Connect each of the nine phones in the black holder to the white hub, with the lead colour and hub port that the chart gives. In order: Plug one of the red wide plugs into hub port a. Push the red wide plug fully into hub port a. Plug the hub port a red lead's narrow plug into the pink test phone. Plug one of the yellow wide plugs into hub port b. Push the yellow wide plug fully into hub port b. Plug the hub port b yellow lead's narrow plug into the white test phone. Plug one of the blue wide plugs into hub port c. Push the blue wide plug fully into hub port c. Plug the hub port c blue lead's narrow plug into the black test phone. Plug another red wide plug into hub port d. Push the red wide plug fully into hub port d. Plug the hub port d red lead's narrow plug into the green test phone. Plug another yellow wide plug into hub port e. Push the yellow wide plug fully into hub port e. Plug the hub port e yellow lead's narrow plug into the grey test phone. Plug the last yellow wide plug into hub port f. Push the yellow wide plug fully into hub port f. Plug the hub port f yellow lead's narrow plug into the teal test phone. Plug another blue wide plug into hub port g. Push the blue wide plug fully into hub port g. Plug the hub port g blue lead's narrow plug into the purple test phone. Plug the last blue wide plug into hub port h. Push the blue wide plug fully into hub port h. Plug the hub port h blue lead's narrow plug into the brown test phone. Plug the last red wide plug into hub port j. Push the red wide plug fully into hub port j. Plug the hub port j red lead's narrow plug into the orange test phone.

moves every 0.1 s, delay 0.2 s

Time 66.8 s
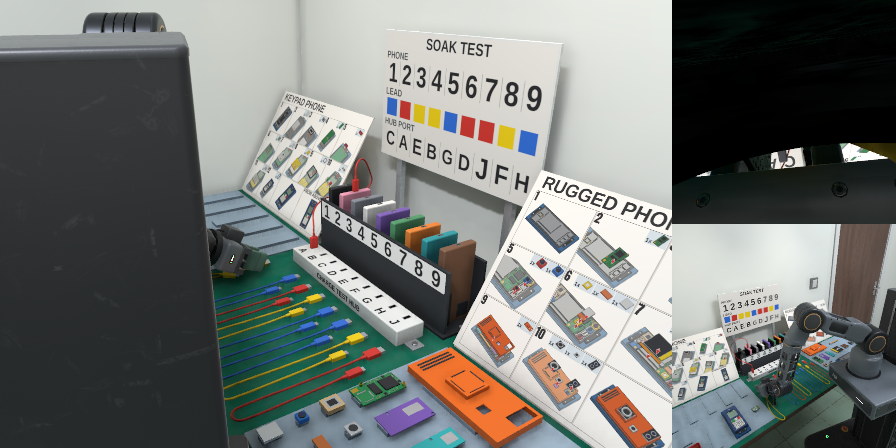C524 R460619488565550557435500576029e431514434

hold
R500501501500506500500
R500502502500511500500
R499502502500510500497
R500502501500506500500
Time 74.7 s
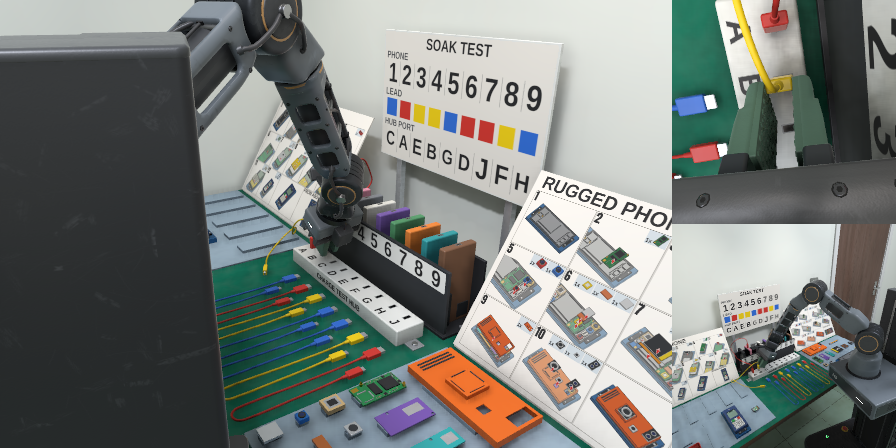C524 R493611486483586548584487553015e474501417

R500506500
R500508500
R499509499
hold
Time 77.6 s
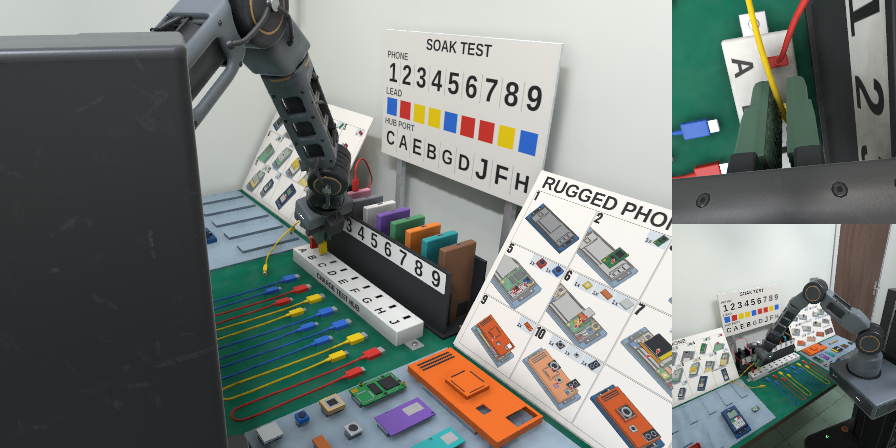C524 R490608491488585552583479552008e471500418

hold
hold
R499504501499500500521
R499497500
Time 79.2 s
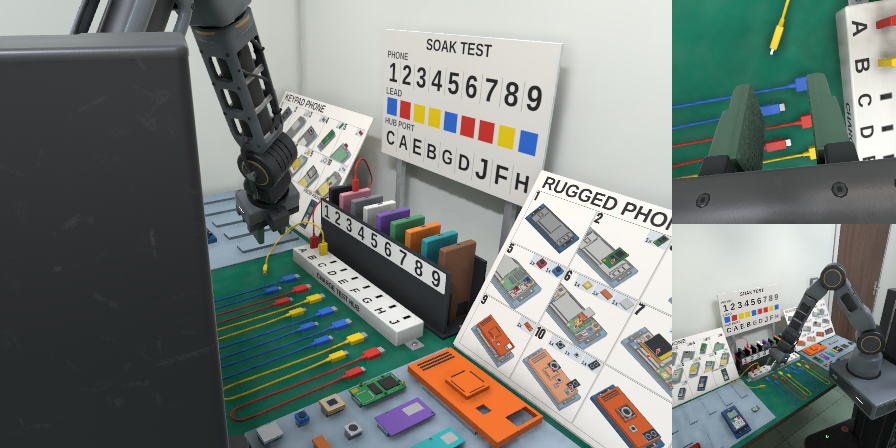C524 R465596470489585552583479552032e456481404

hold
hold
hold
B501500499
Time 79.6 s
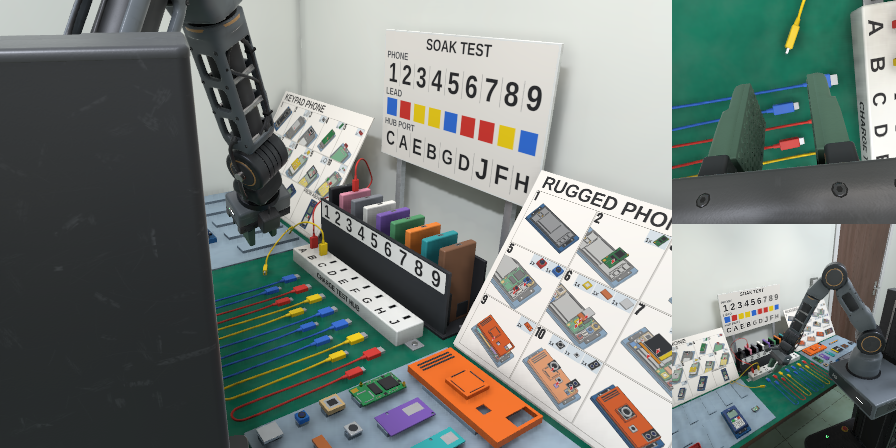C524 R463596469488585552582479553032e455480404

B506500489
B513500473
R501501501 B519499461
B519499462
B512500478
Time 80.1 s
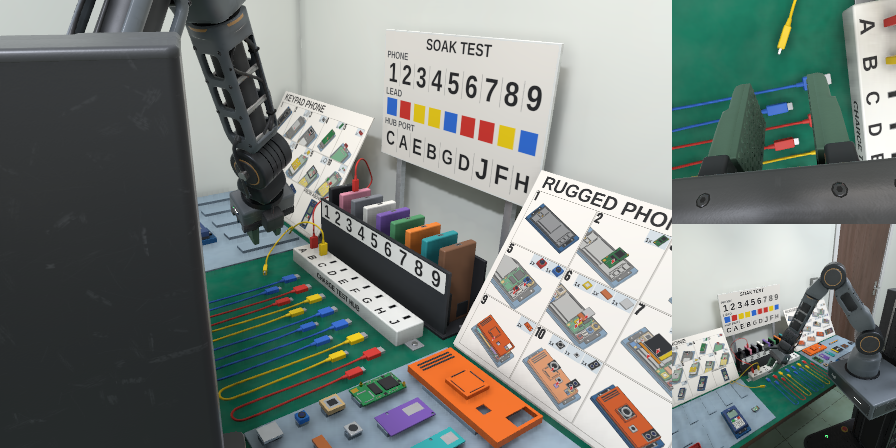C524 R468596471491585552585479549032e458480407

hold
R499499499
hold
hold
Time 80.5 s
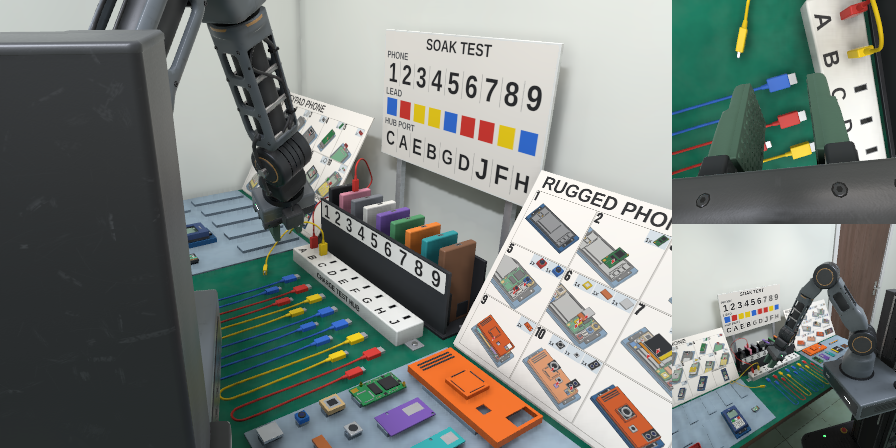C524 R474596474494585553588480544032e459480410

hold
hold
R496502502498502502500
R493504505495505505500
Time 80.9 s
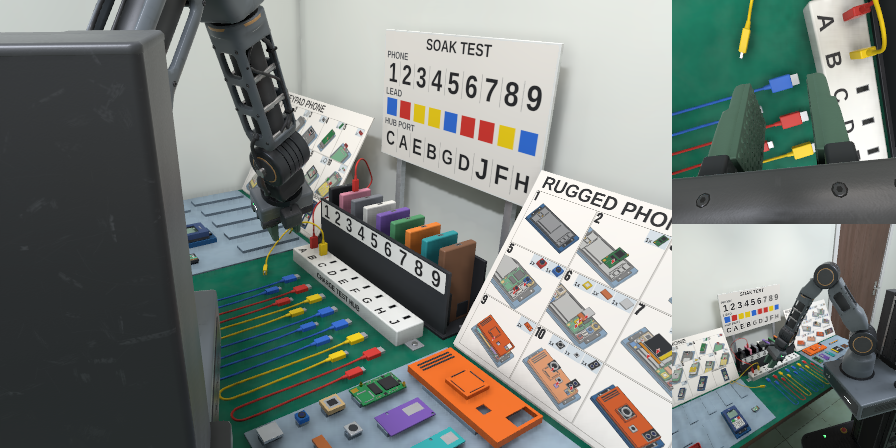C524 R474596474493585552587479544032e459480410

R492505506493506506500
R493505505492505505500
R493505504492504505500
R493505504492504505500
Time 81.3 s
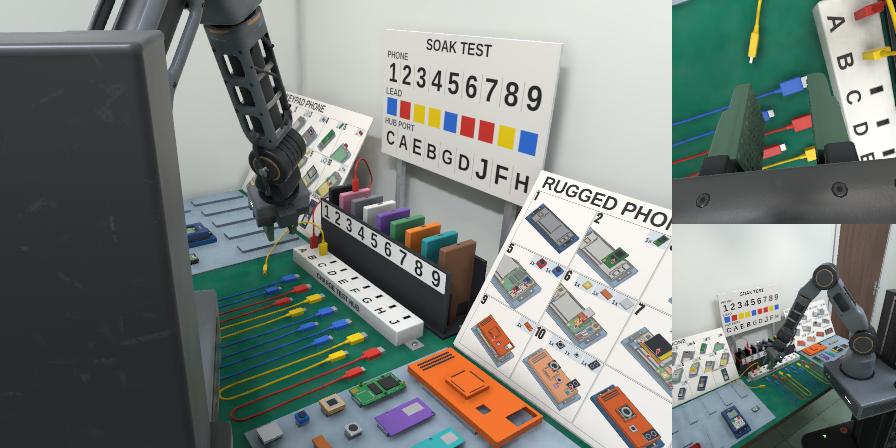C524 R471598476491589545591489539032e458482412

R493505503491504504500
R494505503490504503500
R495504503489503502500
R495505503488503502500
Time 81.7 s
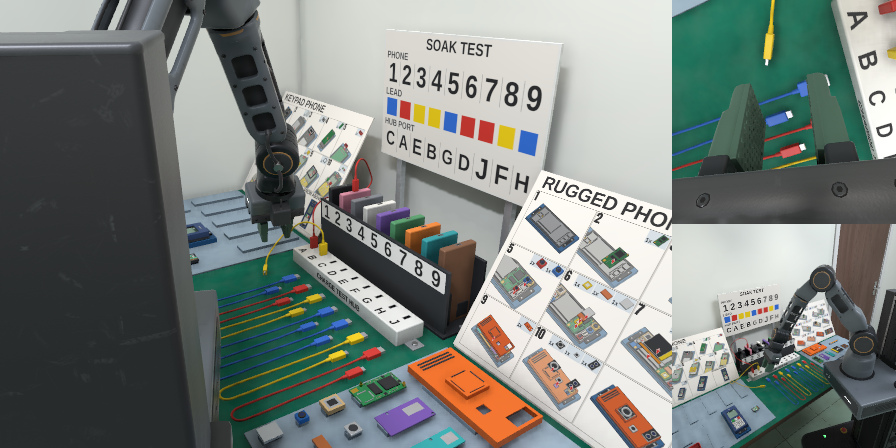C524 R469600477488593536594498535032e457484415

R496505503485503501500
R495505503483504501500
R496505502482504499500
R497505501481503498500
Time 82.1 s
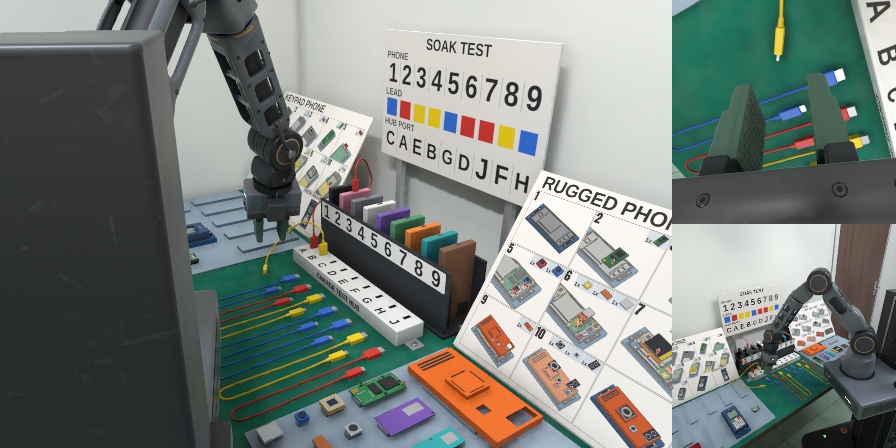C524 R466602479488598518595506531032e456487420

R498504502481503498500
R497504503482503497500
R497504502482503496500
R498504501482503496500
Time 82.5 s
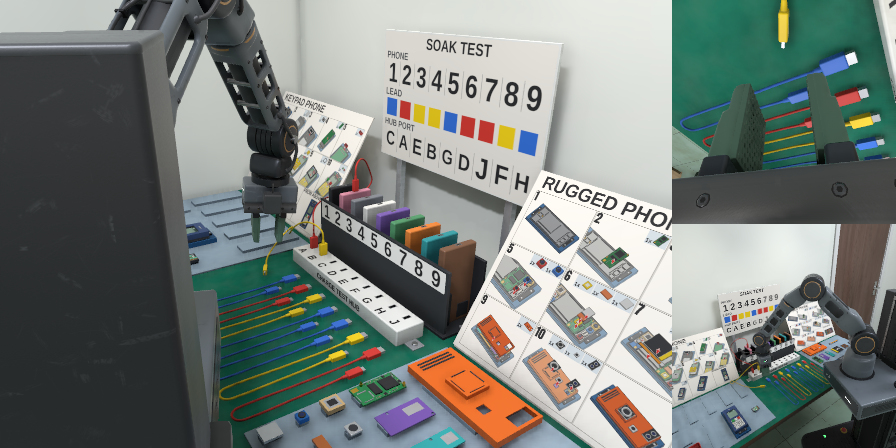C524 R465604479491599491597511524032e455494428

R498503502481503496500
R498503502481503496500
R498504502482503495500
R499504501482503495500
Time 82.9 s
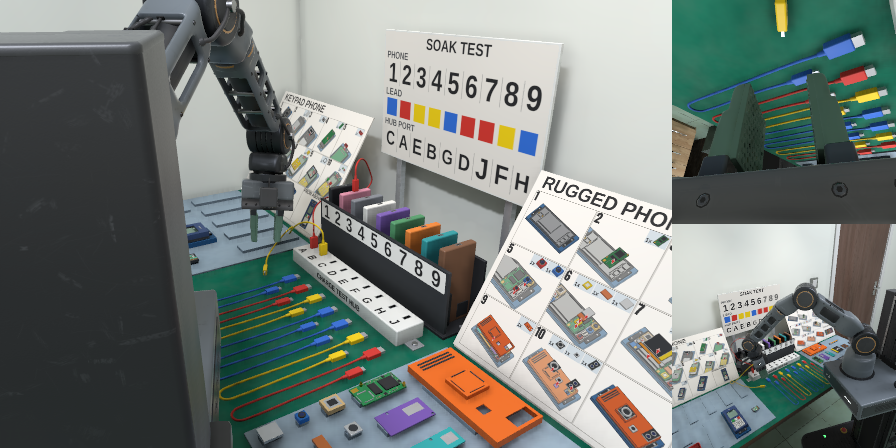C524 R464605480496594465598510517032e453504436

R498504502482503495500
R498504502482503495500
R498505502482503495500
R499505502483503495500
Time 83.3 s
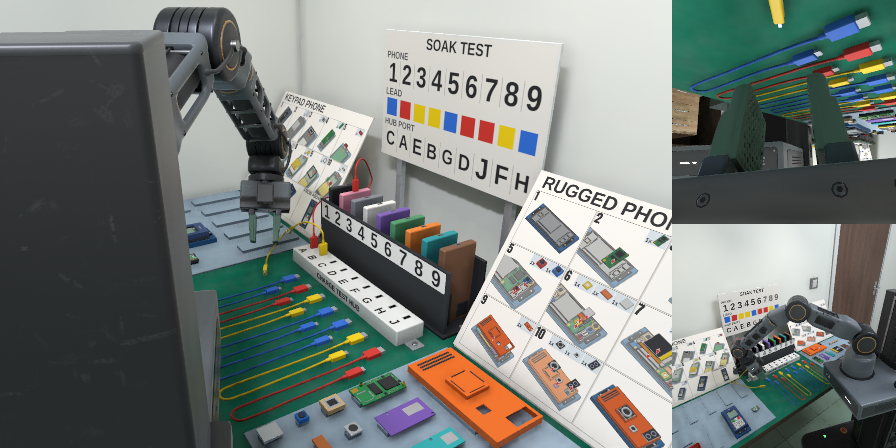C524 R463606481501582442599506510032e452518443

R499504501486502496500
R499503501490502497500
hold
R500501500498500500500
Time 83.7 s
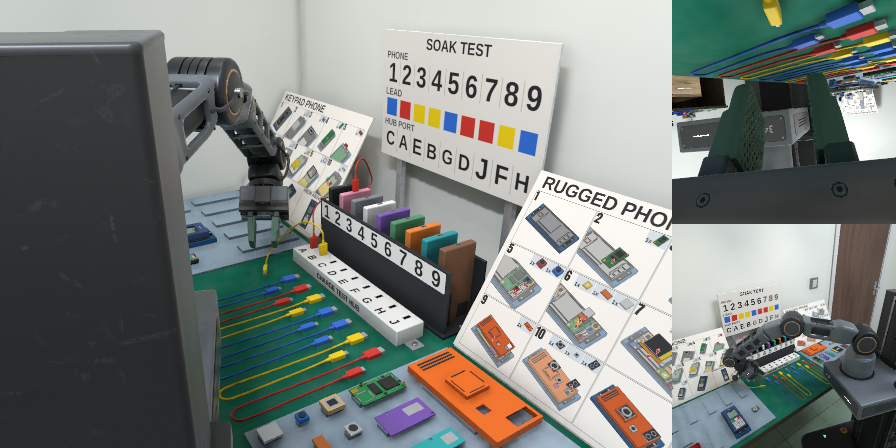C524 R463608482504566425600500505032e451533447

hold
hold
R500516503500500500491
R501530506500499500500
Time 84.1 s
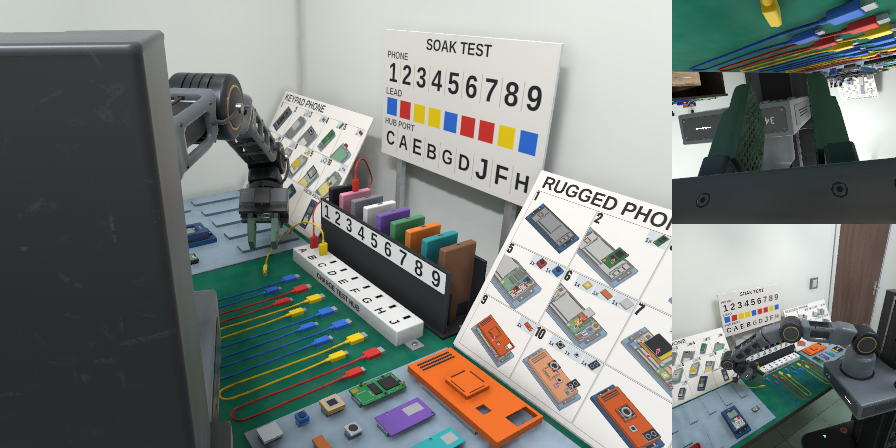C524 R463608482504564423600500505032e451535447

R501531504
R500520502
R500511500
R500506500
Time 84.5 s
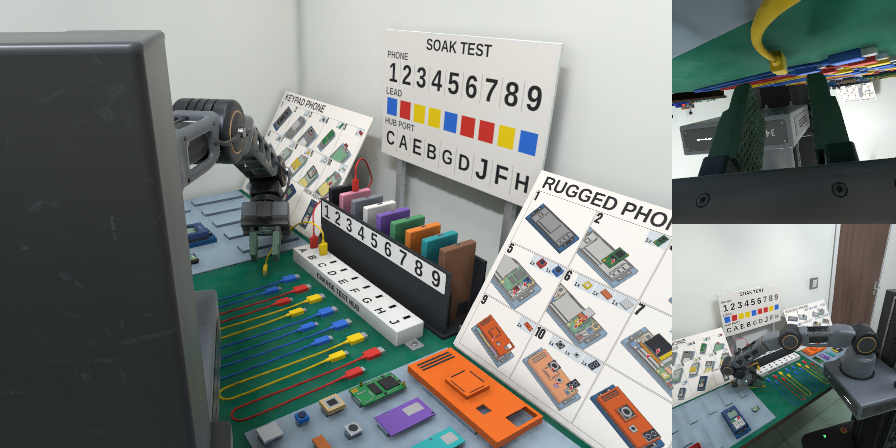C524 R463619484504564423600500506026e451547448

R500503500
R500502500
hold
R500502500500500500477
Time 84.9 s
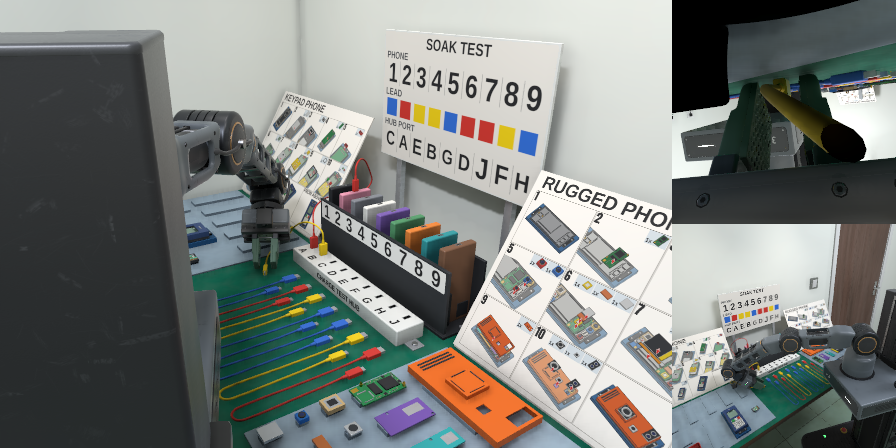C524 R463620484504564423600500506023e451548448

hold
hold
hold
hold
hold
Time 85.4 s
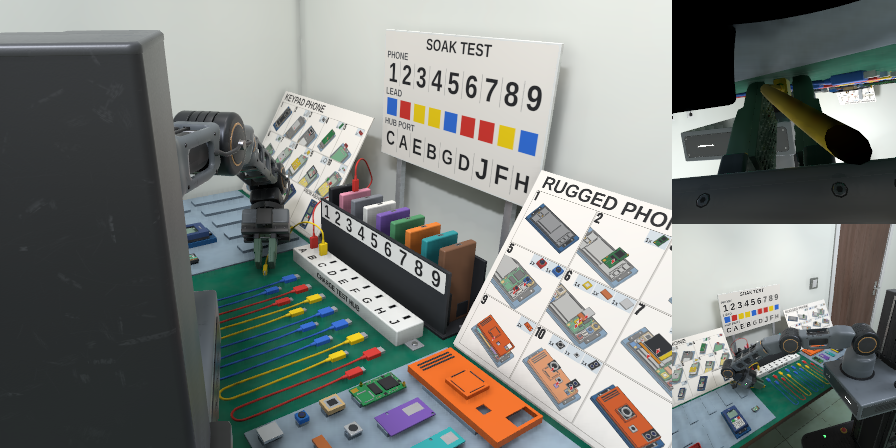C524 R463620484504564423600500506008e451549448

hold
hold
R500490499501501499500
R501477499503501498500
R502464498508504496500
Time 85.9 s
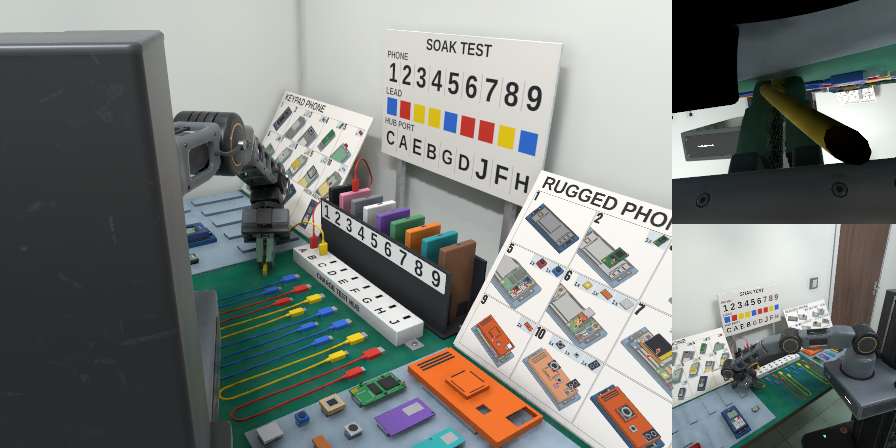C524 R463618484504565424600499505007e451547448

R502460496512507493500
R503458495515509492500
R504459494516509491500
R505461492515509491500
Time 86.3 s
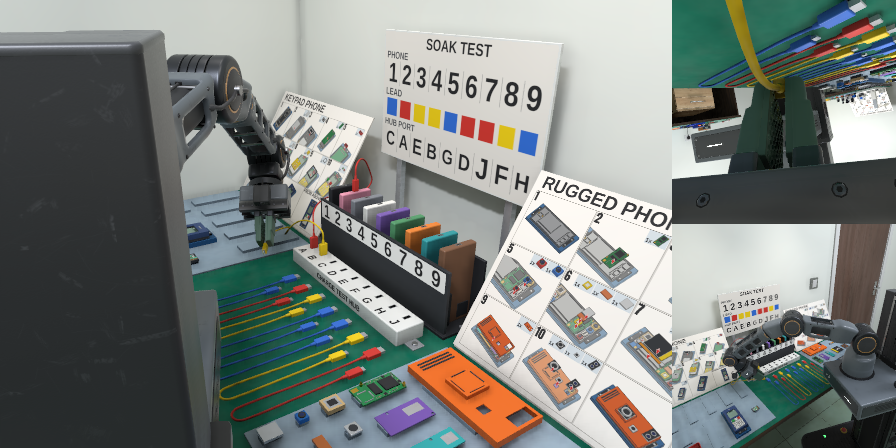C524 R464601482504577437599490494007e451521444

R506463491515509491500
R507465490515509491500
R507466489515509491500
R508467487515509491500
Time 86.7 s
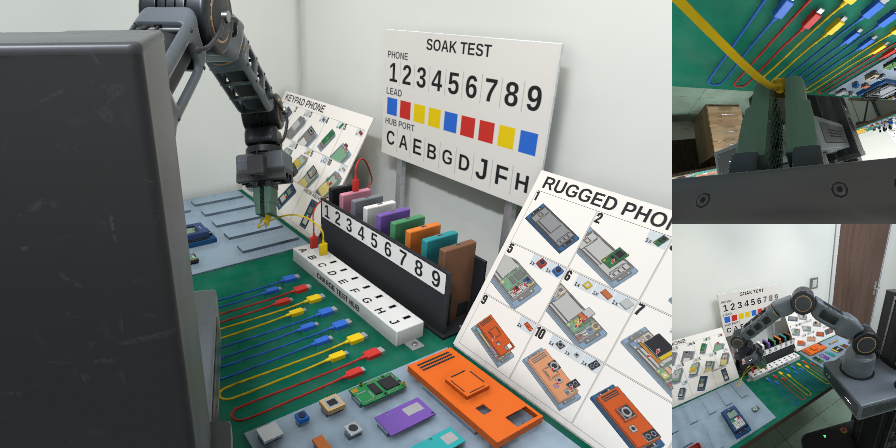C524 R467586478508589455595480478007e451498432

R510468487515509491500
R512471489515509492500
R514475491515509492500
R518478494515509491500
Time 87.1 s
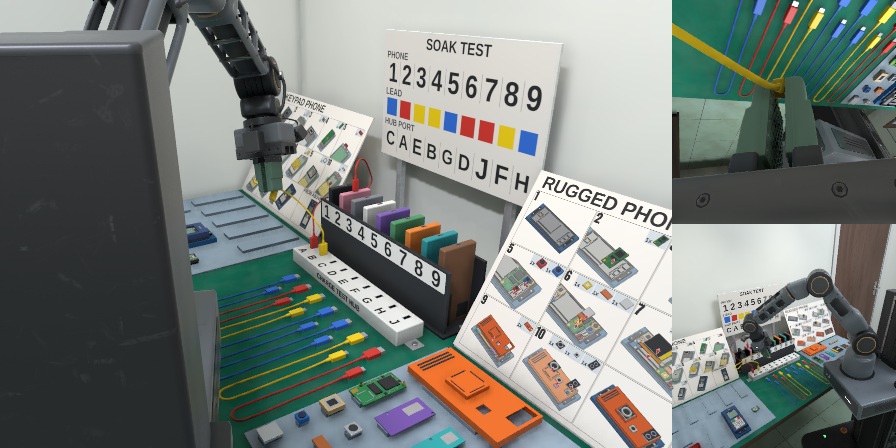C524 R471575473514595472590476462007e450483417

R521481496515508491500
R525484499515508491500
R528486501515509491500
R531489504516509490500
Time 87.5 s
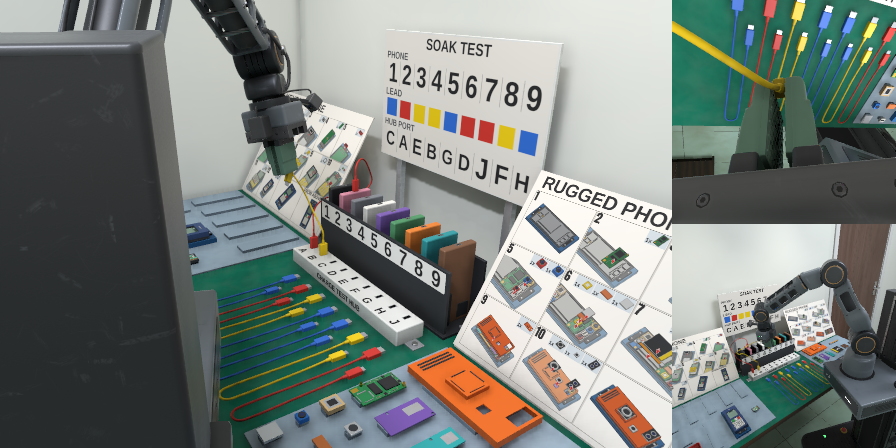C524 R481566472525597494580476444007e449476405

R534493506516509490500
R537496509515509491500
R538498511515509491500
R536500511516509491500
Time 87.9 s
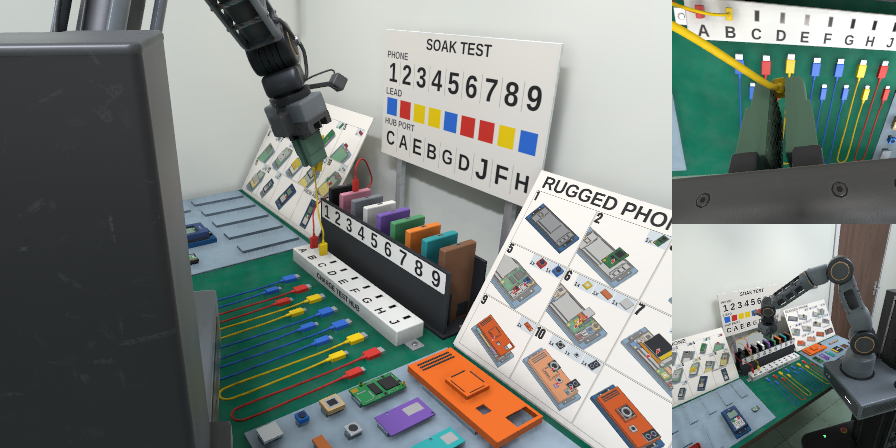C524 R493563474536593509570480431007e451474401

R534502510516509490500
R530504509515509490500
R527507510514508491500
R525517512509505495500
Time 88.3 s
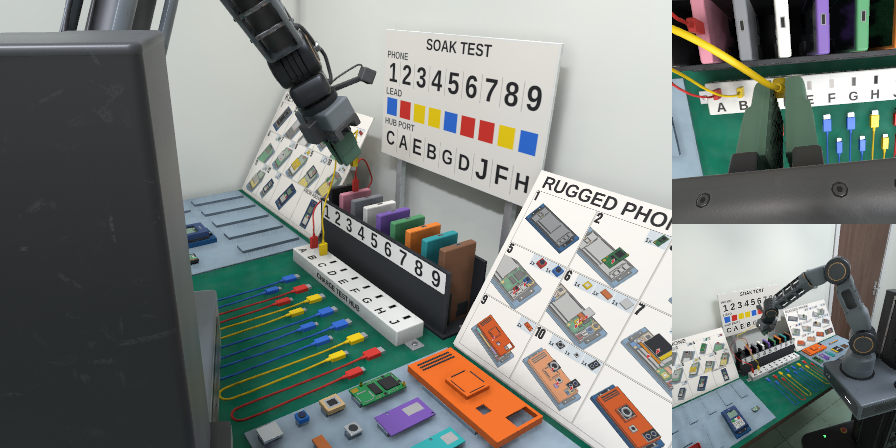C524 R508564479549584524557489419007e454475402

R524529513504501498500
R516533510
R505529505
R499517501
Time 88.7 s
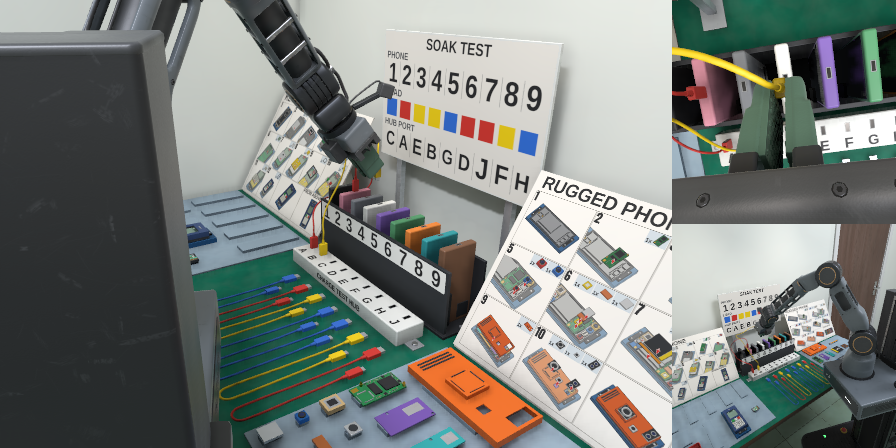C524 R517574484554579529554494416007e460481410

R499507500
hold
hold
hold
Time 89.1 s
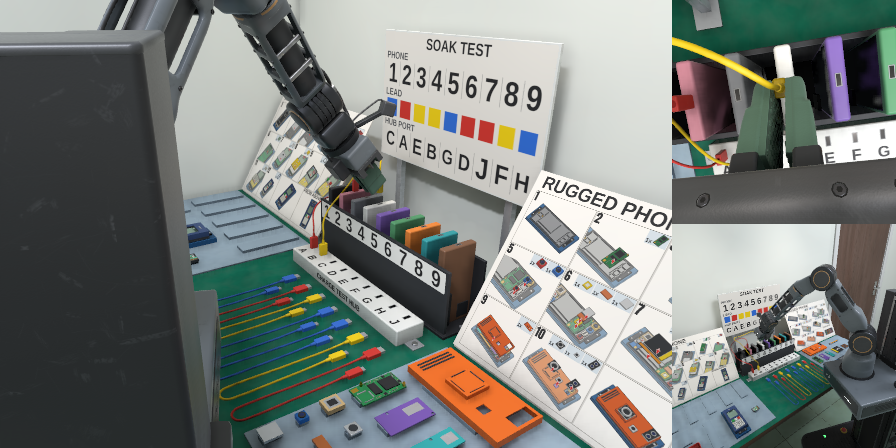C524 R517578484554579529554494416007e461483412

hold
hold
hold
hold
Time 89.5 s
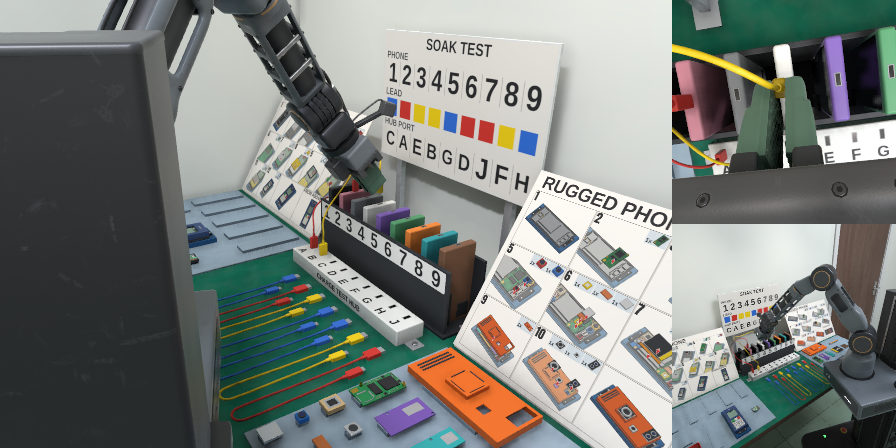C524 R517578484554579529554494416007e461483412

hold
R500506500
R501510500
R501510500
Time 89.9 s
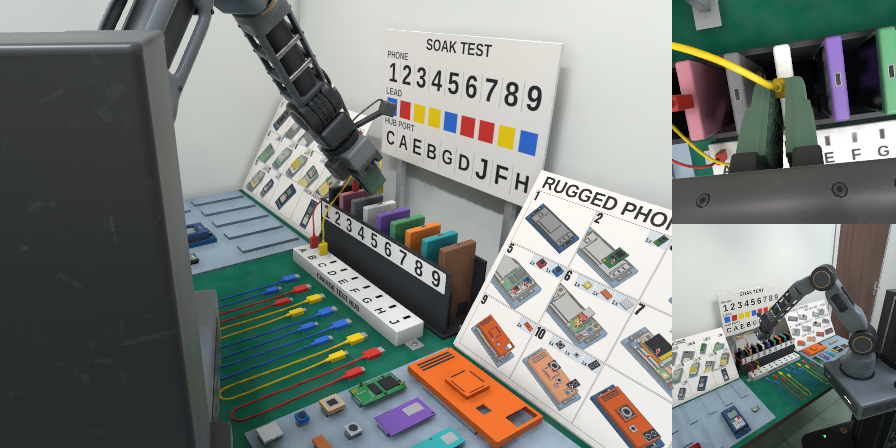C524 R517579484554579529554494416007e461483413

R501507500
R500505499
R499505499
R499505498503501502500
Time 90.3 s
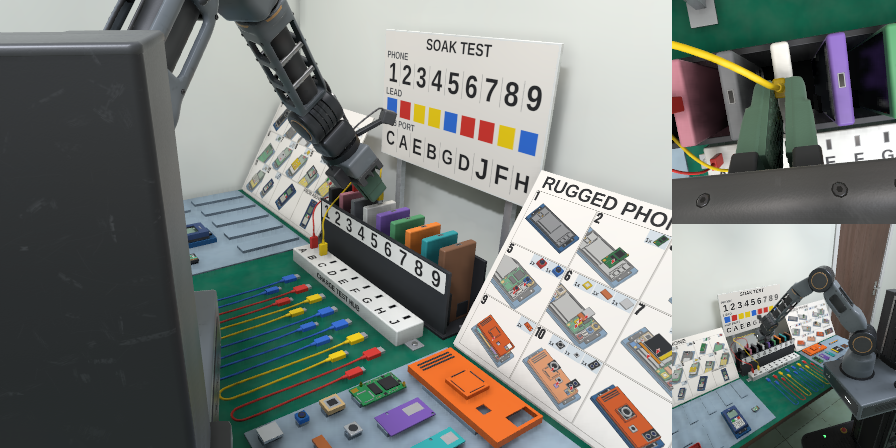C524 R517582484554579529554494416007e462484414

R499506498505501504500
R501508498501500507500
R502510500497500508500
R501511499499500502500
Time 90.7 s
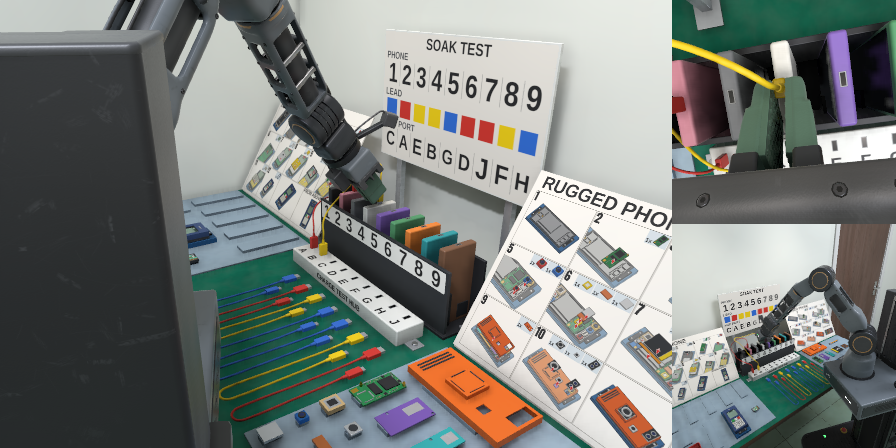C524 R517583484550580532554500416007e463484414

R499511497502500495500
R497508497504500492500
R498508497501501498500
R499508499497500505500
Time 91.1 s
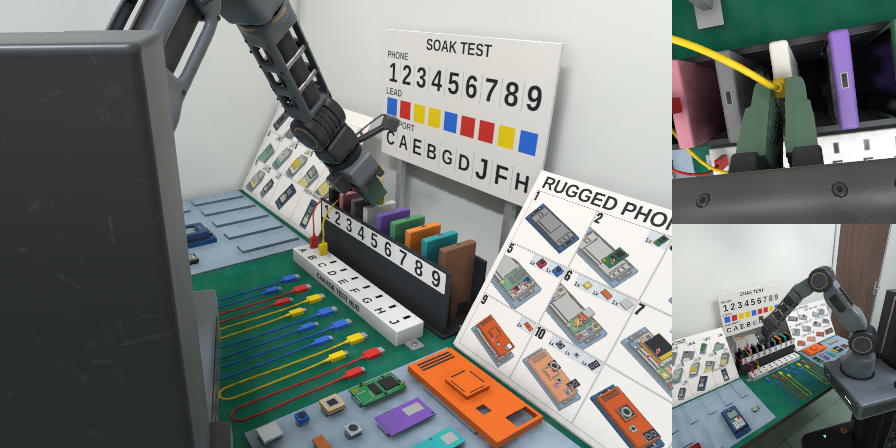C524 R517584483556575536554500416007e463485414

hold
R499508499498500504500
hold
hold
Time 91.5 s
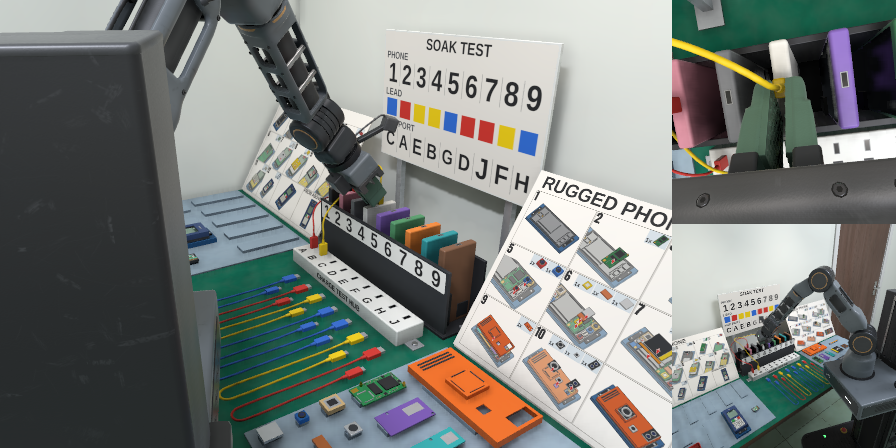C524 R517584484553578534554500416007e463485414

hold
hold
R500505499
R500502499
R500499499
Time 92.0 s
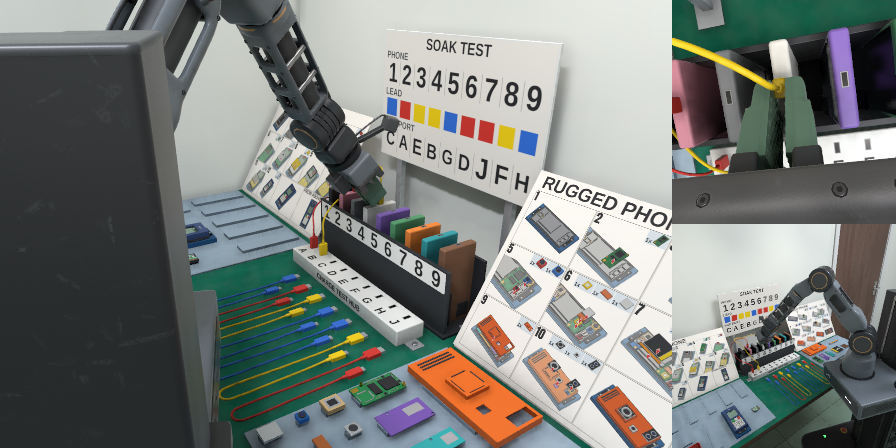C524 R517584484552578534554501416007e463485414

R500497499
hold
R499497499
hold
